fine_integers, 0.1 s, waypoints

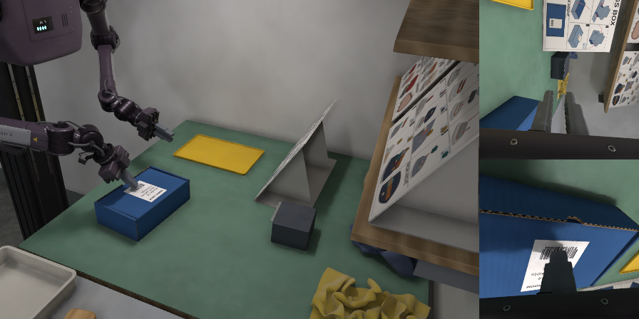R 387 -26 97, 35 37 -86, -34 91 26, 0. L 374 205 160, 97 -6 -25, 25 -2 97, 14. Base. Camera 1123 -863 823, -35 79 -50, 90 42 4
38652,-2560,9735,-3921,26592,4601,0,37445,20528,16028,14323,13402,10376,1406,0,0,0

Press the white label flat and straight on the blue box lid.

38600,-2592,8911,-3946,26584,4510,0,37492,20532,15985,14349,13397,10390,1406,-15,-69,-5
